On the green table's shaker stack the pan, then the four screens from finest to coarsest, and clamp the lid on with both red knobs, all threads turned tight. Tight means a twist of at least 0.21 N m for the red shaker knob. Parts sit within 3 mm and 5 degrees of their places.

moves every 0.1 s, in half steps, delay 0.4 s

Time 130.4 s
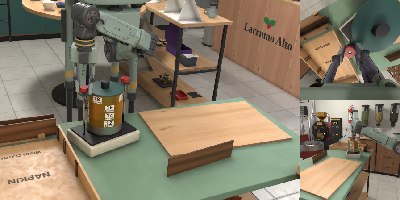C525 R457642568500600500600500496029e506621633

hold
R500500500500480500512
R500500500500456500500
R500500500500430500500
R500500500500408500500
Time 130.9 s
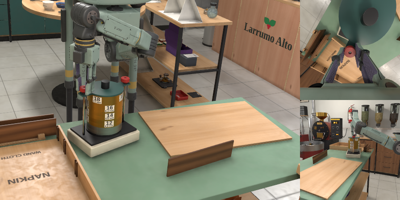C525 R457642568500600500593500462029e506620633

R500500500500400500500
R500500500500400500500
R500500500500398500500
R500500500500398500500
R500500500500400500500
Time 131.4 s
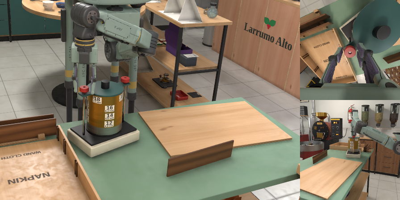C525 R457642568500600500598500521042e506619633

R500500500500400500500
R501500499500398500500
R500498500499400501500
R500500500499398499500
R500500500500398500500
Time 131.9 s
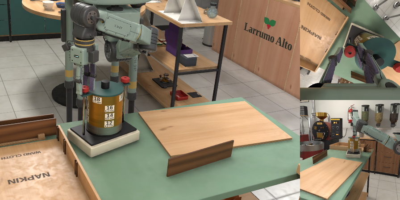C525 R457642568500600500538499592042e506616635

R500500500500400500500
R501500501500400500500
R500500500500398500500
R500498500499396501500
R500500500500400500500
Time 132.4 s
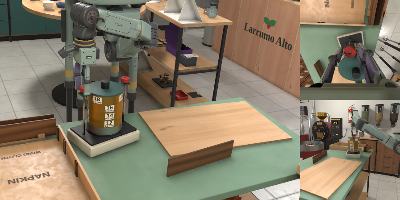C525 R457642568500600500446500584042e506613636

R500500500500398500500
R500500500500398500500e499500501
R500500500500400500500
R500500500500400500500e500496503
R500500500500398500500e501502499
